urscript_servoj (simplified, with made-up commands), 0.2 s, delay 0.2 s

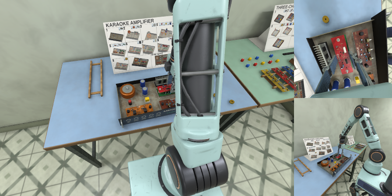R joints -3 28 -22 114 16 40 59, 457 -115 69, 0 0 -100, -100 -4 0, 46. Torso joints 318. Base. Camera -8 120 644, 58 -12 -81, -21 -98 0
servoj([-0.0553, 0.4965, -0.3867, 1.9885, 0.2835, 0.7038, 1.0251])
rq_move(169)
set_torso([0.318])
set_base([0.000, 0.000, 0.0000])

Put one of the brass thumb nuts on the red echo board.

servoj([-0.0572, 0.4881, -0.3910, 1.9878, 0.2785, 0.7120, 1.0273])
rq_move(145)
